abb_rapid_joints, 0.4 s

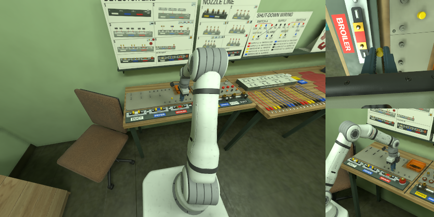R joints 11 34 93 0 52 76, 624 -108 60, 1 0 -100, 100 5 1, 13. Torso joints 410. Camera 3 138 627, 69 -11 -72, -15 -99 0
MoveAbsJ [10.9,33.8,93.3,0.1,52.3,76.0], vmax, fine, tool0;
g_MoveTo 12.9;
Set_torso [410.4];

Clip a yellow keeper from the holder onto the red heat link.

MoveAbsJ [11.7,29.3,101.2,0.0,49.2,75.2], vmax, fine, tool0;
g_MoveTo 0.0;
